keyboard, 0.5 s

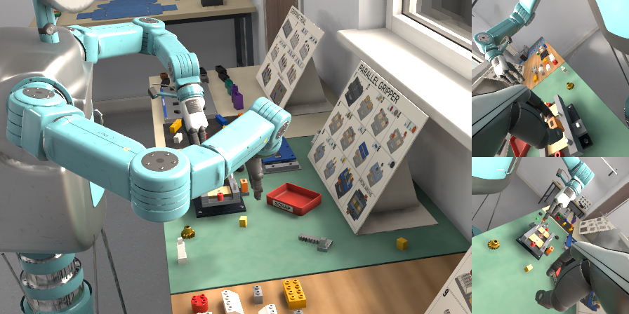R 1 639 1205, 0 100 0, -13 0 99, 18, tips 15 24 124, 15 70 126, 6 43 74. L -137 656 1425, 2 100 -4, -32 4 95, 7, tips 15 -32 124, 16 -64 125, 7 -45 63. Base. Camera 773, -3 42 91, 100 6 0

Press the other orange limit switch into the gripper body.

R> x1 L> a19 f29 s10 e8 x7
